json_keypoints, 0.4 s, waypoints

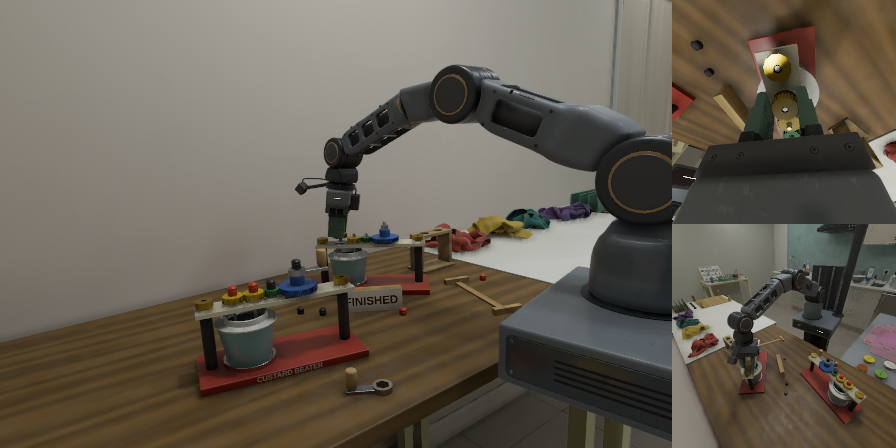R 688 -18 147, 11 9 -99, 62 -79 0, 30. Base. Camera -54 691 365, 71 -68 -19, -70 -71 -6
{"arm": {"points": [674.9, -28.5, 266.3, 672.5, 1.6, 147.5, 703.3, -37.9, 147.4]}, "base": [0.0, 0.0, 0.000]}

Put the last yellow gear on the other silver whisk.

{"arm": {"points": [674.9, -29.1, 256.7, 674.2, -1.2, 137.9, 701.7, -36.3, 137.9]}, "base": [-0.2, 0.0, 0.000]}
